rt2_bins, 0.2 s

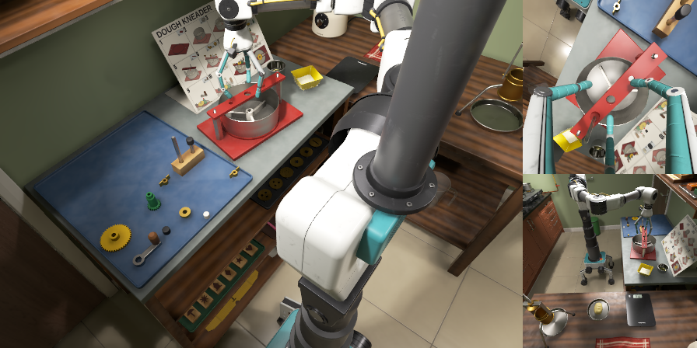R 551 -376 998, -7 1 -100, 100 3 -7, 88, tips 0 -46 199, 45 26 199, -46 27 199. Base. Camera -73 263 1677, 43 -47 -78, -77 -63 -5

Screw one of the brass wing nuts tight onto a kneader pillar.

0 114 153 130 131 125 193 136 128 128 128 126 127 128 130 126 128 128 128 128
